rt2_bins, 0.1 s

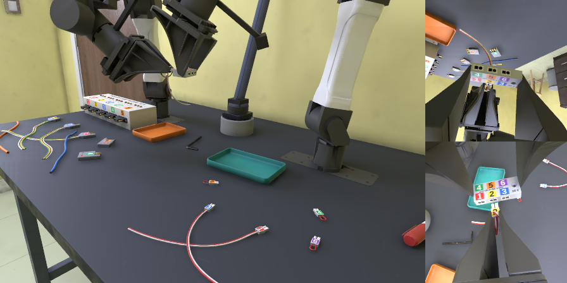R 298 40 210, -31 71 -63, 91 42 2, 9. L 281 87 209, 24 -46 -86, 90 43 2, 59. Camera 664 490 261, -70 -62 -34, -67 74 2

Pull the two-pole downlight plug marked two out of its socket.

0 130 124 128 126 128 127 255 122 135 125 136 134 129 88
